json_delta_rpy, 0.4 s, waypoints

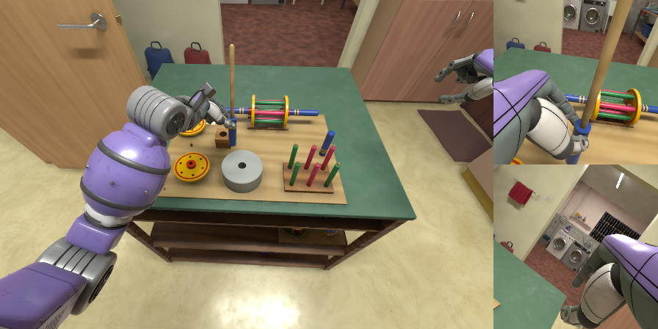R 597 -411 274, 55 15 -82, 79 21 57, 17, tips 15 24 124, 15 69 125, 6 44 74, -10 40 66. L 565 69 186, 23 -60 -77, -94 -35 0, 6, tips 15 -32 124, 15 -62 125, 6 -44 64, -10 -42 56. Base. Head 3 53. Camera 159 4 548, 60 3 -80, 5 -100 0

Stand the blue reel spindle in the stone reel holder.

{"right": {"position": {"x": 0.1, "y": 0.0, "z": -0.2}, "grip": 0.19, "thumb": {"thumb_x": -0.2, "thumb_y": -0.3, "thumb_z": 0.0}, "index": {"index_x": -0.2, "index_y": 0.4, "index_z": 0.0}, "middle": {"middle_x": -0.1, "middle_y": 0.0, "middle_z": -0.7}, "ring": {"ring_x": 0.0, "ring_y": 0.0, "ring_z": 0.2}}, "left": {"position": {"x": -52.5, "y": -28.4, "z": -15.6}, "rotation": {"roll": 0.1, "pitch": 0.1, "yaw": -3.3}, "grip": 0.00, "thumb": {"thumb_x": 1.1, "thumb_y": -14.2, "thumb_z": -4.6}, "index": {"index_x": 2.2, "index_y": 14.6, "index_z": -4.8}, "middle": {"middle_x": 0.0, "middle_y": -1.0, "middle_z": -1.7}, "ring": {"ring_x": 0.0, "ring_y": -0.5, "ring_z": -0.5}}, "base": {"forward": 0.0, "left": 0.1, "turn_left": 0.0}}
